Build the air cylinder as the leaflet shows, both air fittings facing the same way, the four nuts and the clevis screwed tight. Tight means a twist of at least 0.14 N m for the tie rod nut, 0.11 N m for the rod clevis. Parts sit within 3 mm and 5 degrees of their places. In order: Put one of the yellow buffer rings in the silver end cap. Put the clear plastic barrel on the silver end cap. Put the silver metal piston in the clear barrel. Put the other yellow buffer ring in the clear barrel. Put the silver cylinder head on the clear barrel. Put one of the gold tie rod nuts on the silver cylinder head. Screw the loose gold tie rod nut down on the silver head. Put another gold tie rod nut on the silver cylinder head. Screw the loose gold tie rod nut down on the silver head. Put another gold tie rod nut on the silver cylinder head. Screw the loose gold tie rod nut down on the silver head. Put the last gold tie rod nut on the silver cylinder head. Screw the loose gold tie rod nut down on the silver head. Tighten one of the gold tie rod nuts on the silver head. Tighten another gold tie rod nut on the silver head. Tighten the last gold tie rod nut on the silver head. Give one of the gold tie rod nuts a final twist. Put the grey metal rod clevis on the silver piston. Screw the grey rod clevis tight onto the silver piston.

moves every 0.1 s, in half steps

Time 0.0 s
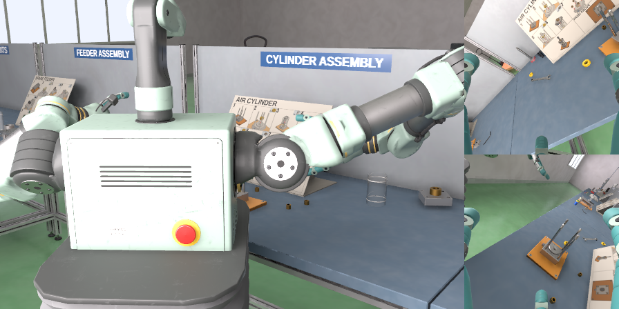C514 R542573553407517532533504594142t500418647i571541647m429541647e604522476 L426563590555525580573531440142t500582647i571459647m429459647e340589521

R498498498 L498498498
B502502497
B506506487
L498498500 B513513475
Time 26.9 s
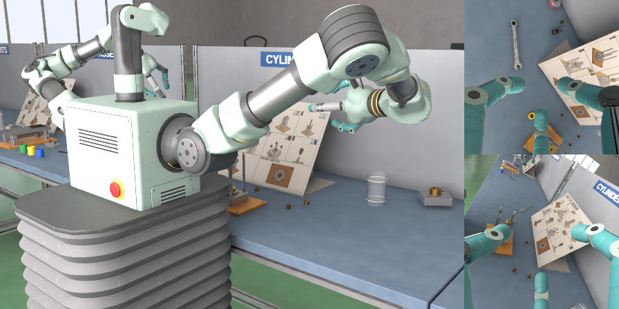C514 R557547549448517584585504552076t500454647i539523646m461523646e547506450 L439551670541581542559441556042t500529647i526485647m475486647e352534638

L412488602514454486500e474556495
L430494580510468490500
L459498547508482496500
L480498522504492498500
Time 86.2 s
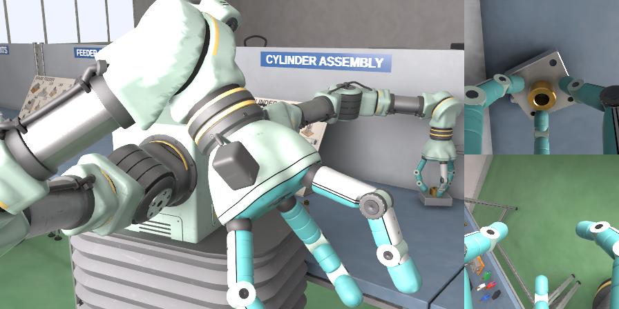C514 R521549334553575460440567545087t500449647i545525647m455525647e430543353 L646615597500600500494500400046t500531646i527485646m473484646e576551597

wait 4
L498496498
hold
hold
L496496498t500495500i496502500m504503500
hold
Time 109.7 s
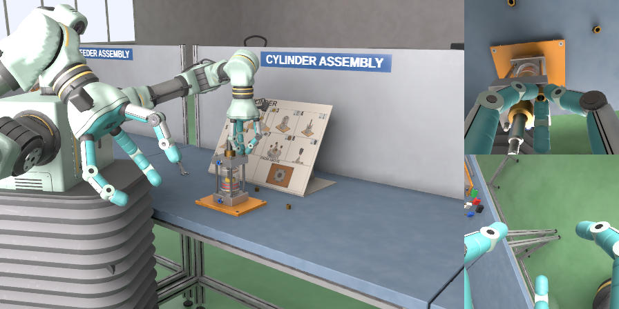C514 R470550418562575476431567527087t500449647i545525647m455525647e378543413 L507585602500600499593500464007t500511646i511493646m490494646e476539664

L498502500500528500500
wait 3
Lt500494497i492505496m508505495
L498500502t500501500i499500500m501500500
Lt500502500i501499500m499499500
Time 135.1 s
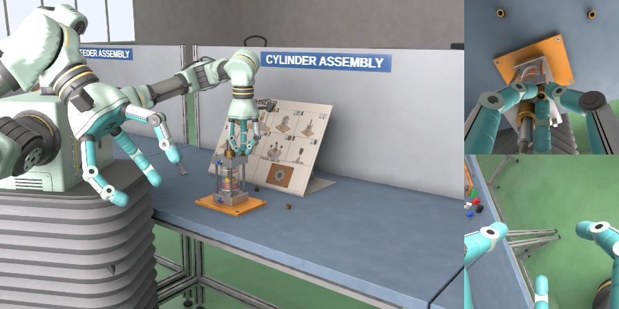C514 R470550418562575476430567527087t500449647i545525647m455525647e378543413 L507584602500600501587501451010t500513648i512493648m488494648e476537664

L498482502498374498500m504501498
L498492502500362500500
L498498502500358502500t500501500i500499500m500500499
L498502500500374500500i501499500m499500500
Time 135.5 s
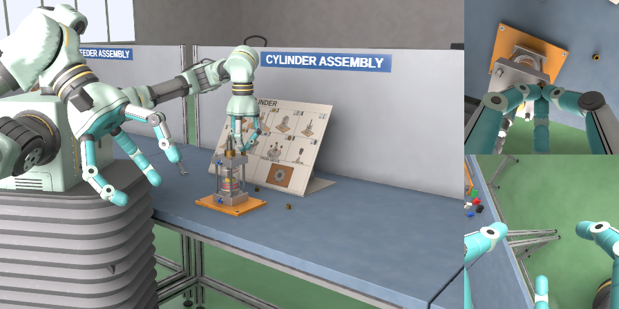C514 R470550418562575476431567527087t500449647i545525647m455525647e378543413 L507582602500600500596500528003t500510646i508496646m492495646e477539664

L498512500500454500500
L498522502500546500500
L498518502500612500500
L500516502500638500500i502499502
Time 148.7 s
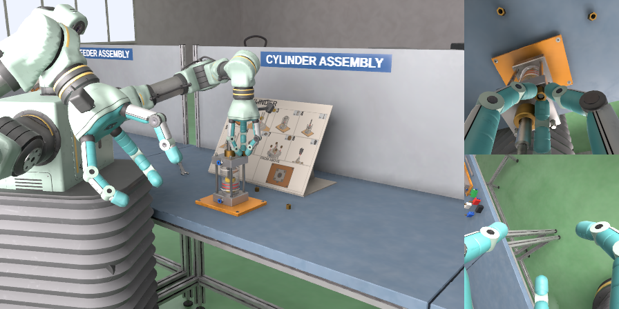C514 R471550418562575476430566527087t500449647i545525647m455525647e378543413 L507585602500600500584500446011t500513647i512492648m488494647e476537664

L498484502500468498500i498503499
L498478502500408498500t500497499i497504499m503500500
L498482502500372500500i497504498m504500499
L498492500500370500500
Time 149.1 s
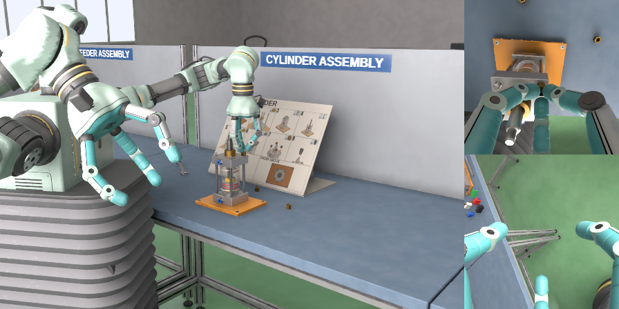C514 R470550418562575476431567527087t500449647i545525647m455525647e378543413 L507583602500600500600500496005t500510646i509495647m491494647e476537664

L498500502500408500500t500501500i500500499m500500499
L498500502500454500500i501499500
L498498502500486500500m499500500
hold
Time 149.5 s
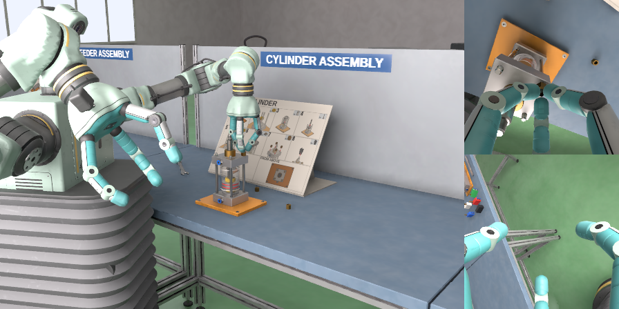C514 R470550418562575476430567527087t500449647i545525647m455525647e378543413 L507583602500600500596500527006t500511646i510495646m491494646e477539664

hold
L504470500t500505500i504497500m496498500
L516452494500502500500t500509500i507495500m492496500
L554476479500508500500
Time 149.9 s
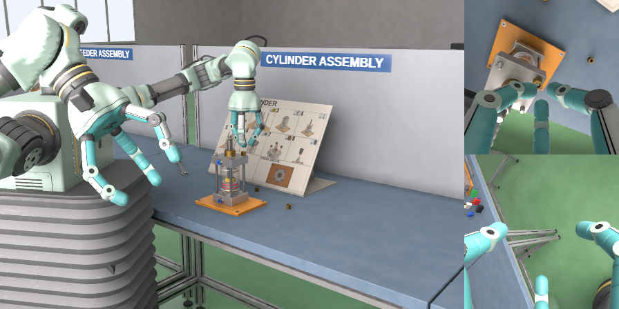C514 R470550418562575476431567527087t500449647i545525647m455525647e378543413 L509578601500600500597500526017t500517646i514492646m486492646e477536663

L593528466500514500500
L615580459500520500500t500501500
L615610461500524500500
L601628466500524498500
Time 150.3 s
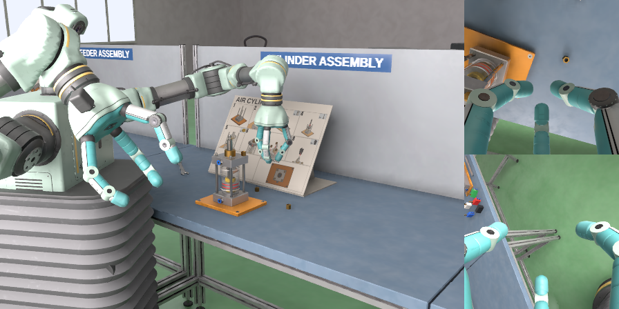C514 R471550418562575476430566527087t500449647i545525647m455525647e378543413 L528592594499600501599501514024t500520647i517490646m483490646e485540651

L583634472500524498500
L554622481498518498500
L530598491498512498500
L514560498498506496500
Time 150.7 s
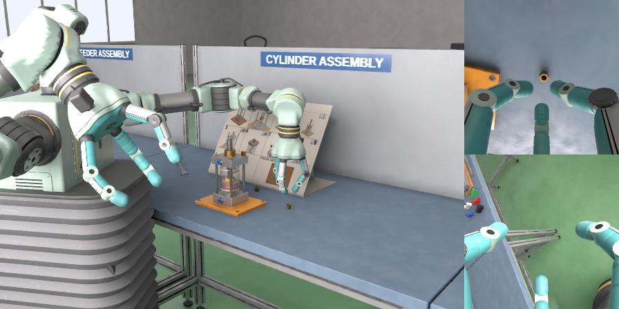C514 R471550418562575476430567527087t500449647i545525647m455525647e378543413 L538612590499600500600501504024t500520647i517490646m482490646e491551643

L504526500
hold
hold
L498498502500500500500
L498502502500502500500
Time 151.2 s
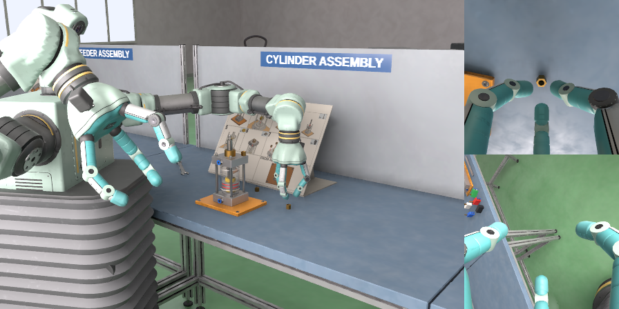C514 R470550418562575476431567527087t500449647i545525647m455525647e378543413 L538614590500600500600500503024t500520647i517490646m482490646e491554643

L498516502500508500500
L498532502500514500500
L498536502
L498532502
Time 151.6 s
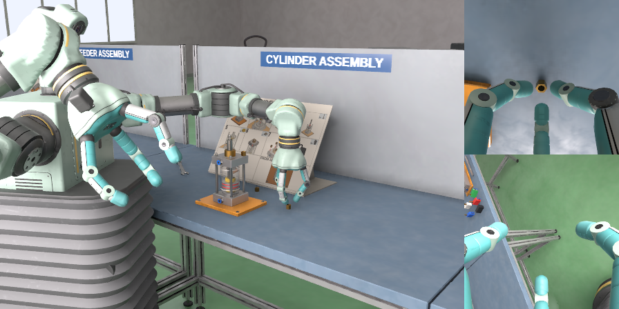C514 R470550418562575476431567527087t500449647i545525647m455525647e378543413 L538619590500600500600500497024t500520647i517490646m482490646e491556643

L498524502500502500500
L498520502
hold
hold
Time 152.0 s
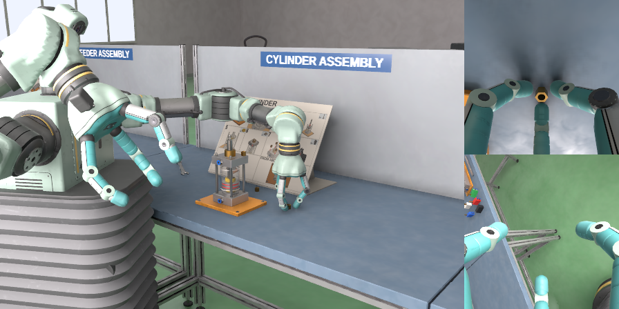C514 R470550418562575476430567527087t500449647i545525647m455525647e378543413 L538623590500600500600500496024t500520647i517490646m483490646e491558643

L498500502
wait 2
Lt500495500i497502500m504502500
hold
Li497502500
Lt500495500i496502500m504502500
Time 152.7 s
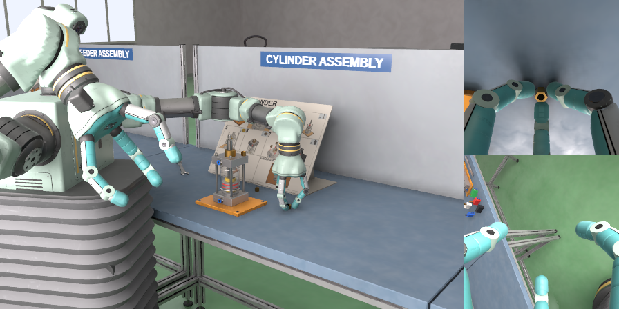C514 R470550418562575476431567527087t500449647i545525647m455525647e378543413 L538623590500600500600500496016t500515646i514491646m486492646e491558643

Li496502500m504502500
Lt500495500i496502500m504502500
Lt500495500i496503500m504503500
Lt500497498i496503498m504502498
Lt500493496i490506494m510506494
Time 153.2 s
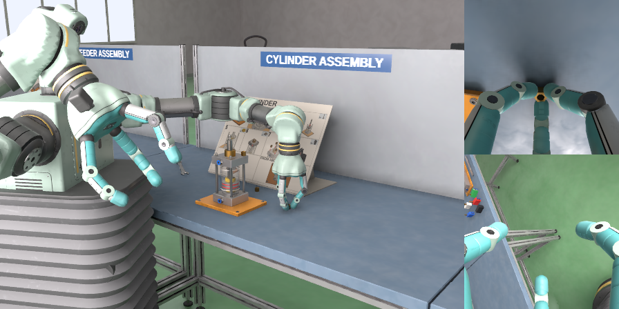C514 R470550418562575476431567527087t500449647i545525647m455525647e378543413 L538623590500600500600500496010t500512647i512493647m488493647e491558643

Lt500488492i484509489m516509489
hold
hold
hold
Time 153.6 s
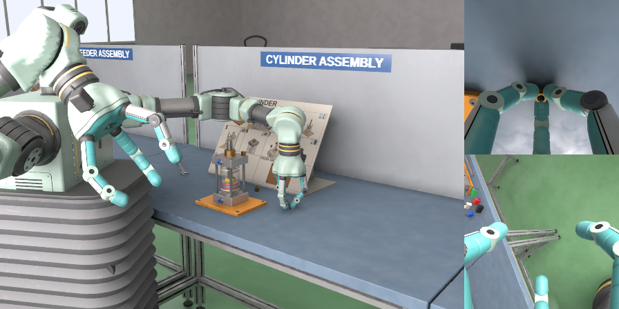C514 R470550418562575476430567527087t500449647i545525647m455525647e378543413 L538623590500600500600500496007t500511646i510494646m490494646e491559643

L496474500
L492444496500504500500
L480408488500512500500
L466386479500520500500e498440496
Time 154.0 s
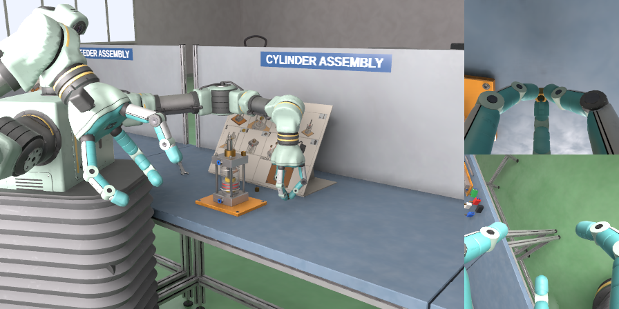C514 R471550418562575476430567527087t500449647i545525647m455525647e378543413 L537615589500600500600500494007t500511646i510494646m490494646e491554643

L450370479500528500500
L436360485500534500500
L422360496500540500500
L410364508500544502500
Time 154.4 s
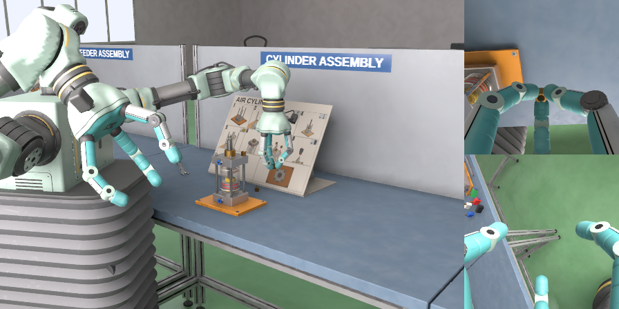C514 R470550418562575476431567527087t500449647i545525647m455525647e378543413 L525589586501600501596499471007t500511646i510494646m490494646e488540645

L397376522500546502500
L387388532500546502500
L377408545500544502500
L371430553500542502500
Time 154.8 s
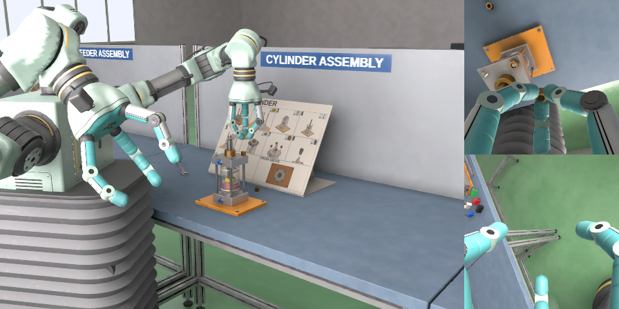C514 R470550418562575476431567527087t500449647i545525647m455525647e378543413 L505570592501600501584500446007t500511646i510494646m490494646e480527654

L375472559500536502500
L389514558500530502500
L425550542500520502500
L461568523500512502500
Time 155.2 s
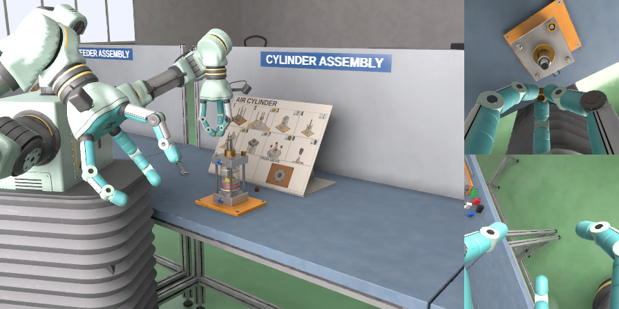C514 R470549418562575476431567527087t500449647i545525647m455525647e378543413 L488573600501600501573500432007t500511646i510494646m490494646e472528666

L486570508
L496560502
L498538502
hold
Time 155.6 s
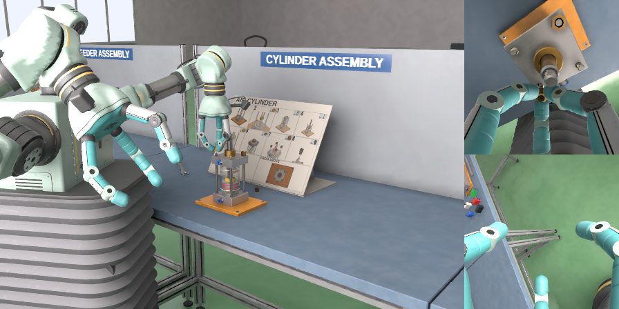C514 R471550418562575476430567527087t500449647i545525647m455525647e378543413 L487583601500600501573500431007t500511646i510494646m490494646e472535668

hold
hold
hold
L500502502498500500500
L500508502
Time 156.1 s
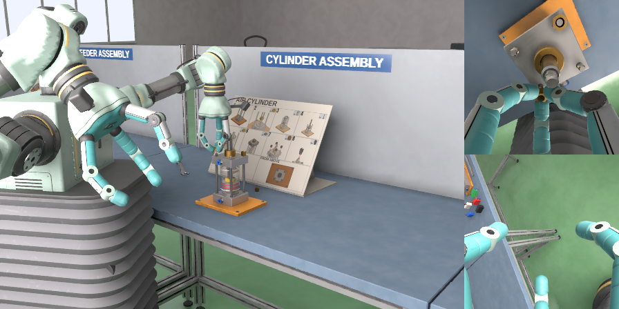C514 R470550418562575476431567527087t500449647i545525647m455525647e378543413 L487583601500600501573500431007t500511646i510494646m490494646e472535668

L498512502
L498512502
L498508502
hold
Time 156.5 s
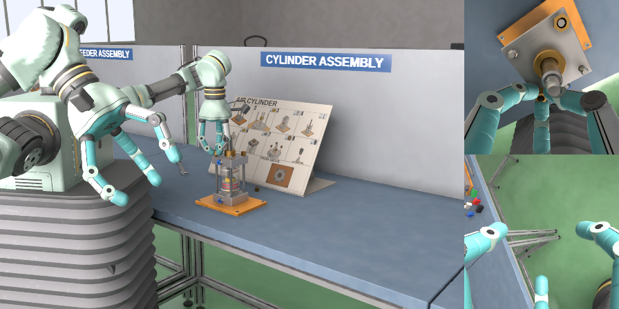C514 R470550418562575476430567527087t500449647i545525647m455525647e378543413 L487585601500600500573500431007t500511646i510494646m490494646e472537669

hold
L498500502500530500500
L498500502500558500500
L498500502500580500500
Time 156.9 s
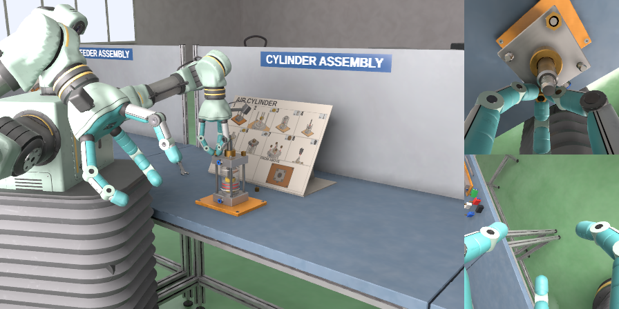C514 R470550418562575476431567527087t500449647i545525647m455525647e378543413 L487585601500600500562500421007t500511646i510494646m489494646e472536669

L498500502500584500500
L498500502500584500500
L498500502500580500500
L498500502500556500500
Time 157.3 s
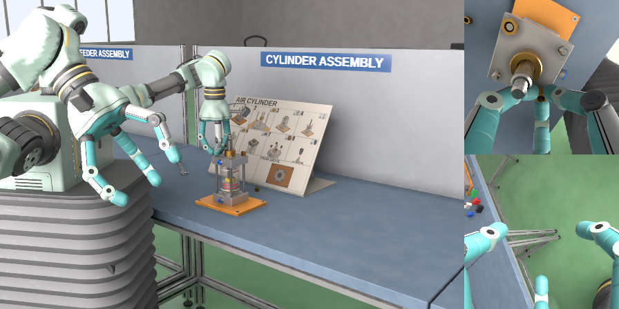C514 R470550418562575476431567527087t500449647i545525647m455525647e378543413 L487585601500600500522500402007t500511646i510493646m489494646e472535669

hold
Lt500489494i486510491
hold
hold
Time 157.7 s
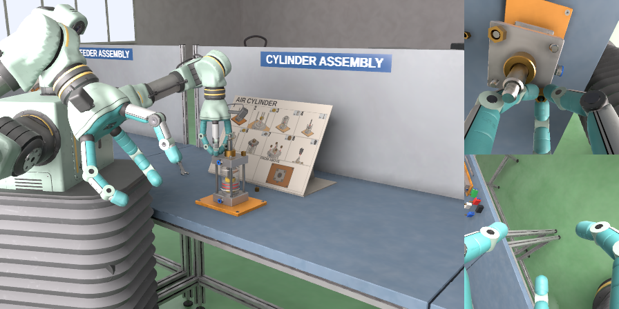C514 R470550418562575476430567527087t500449647i545525647m455525647e378543413 L487585601500600500503500400007t500511646i510494646m489494646e471535669

Lt500494497i493505496m508504496
Lt500499500i499500500m500500501
Lt500501500i501499500m499499500
Lt500503500i502498500m498499500
Lm498499499
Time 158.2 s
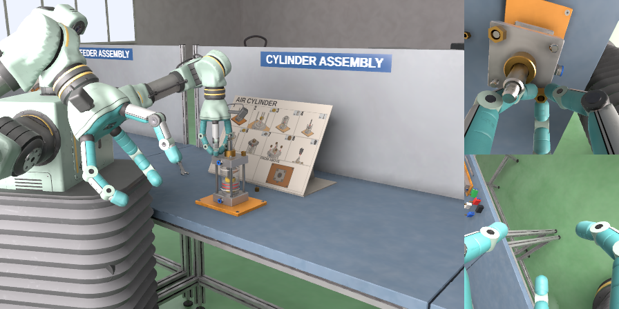C514 R470550418562575476431567527087t500449647i545525647m455525647e378543413 L487585601500600500503500400011t500513646i512493646m488493646e471535669

Li502499500
hold
Li502500500
L500490502500502500500i503500500
L500478502
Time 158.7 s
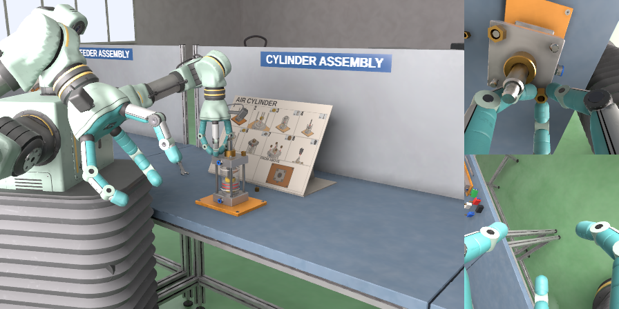C514 R470550418562575476430567527087t500449647i545525647m455525647e378543413 L487585601500600500503500400014t500515646i512492645m486492646e471535669

L498472502i503500501
Lt500501500i501500501
Lt500502501m499499501
hold
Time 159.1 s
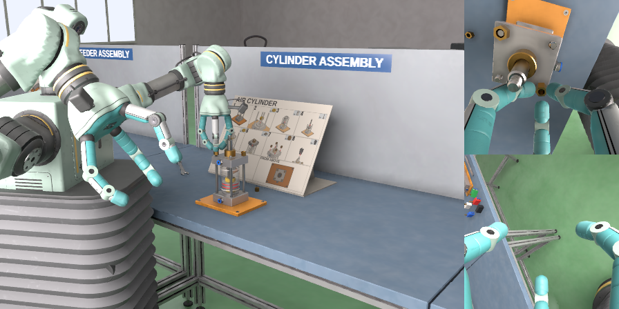C514 R470550418562575476430567527087t500449647i545525647m455525647e378543413 L487582601500600500503500400016t500515646i515492646m486492646e471533669

Lt500502501
hold
L498498502500480500500t500495500i496502500m504502500
L498498502500446500500
L498498502500408500500i496502500m504503500
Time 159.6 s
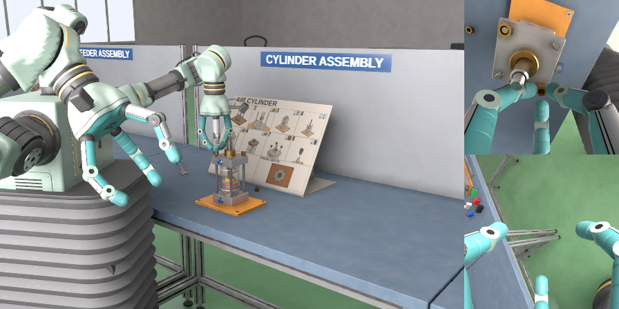C514 R470550418562575476431567527087t500449647i545525647m455525647e378543413 L487582601500600500515500401012t500513647i513493646m488493647e471533669

L500498502500380500500t500497499i497502499m503502499
L500498502500392498500t500491495i489506494m511507493
L498498502500432500500t500499500i499500500m501500500
Lt500502501
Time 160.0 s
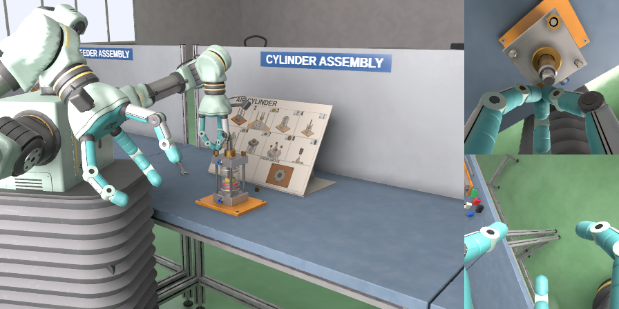C514 R470550418562575476430567527087t500449647i545525647m455525647e378543413 L487582601500600500567500425000t500508645i507496644m493496644e472535668

L498498500500494500500
hold
hold
L498500502500452500500
